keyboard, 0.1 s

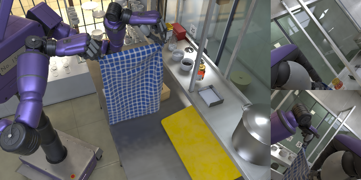R -217 806 1018, 60 79 15, 77 -62 16, 0, tips 26 70 218, 29 93 220, 11 79 110, -18 75 98, -39 73 89. L 159 798 1160, 58 81 -9, -80 59 10, 0, tips 27 -64 219, 29 -87 219, 11 -79 110, -18 -75 98, -39 -73 89. Camera 1476, -1 73 69, 100 1 0

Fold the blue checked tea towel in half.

R> a1 w2 L> f3 w1 q1
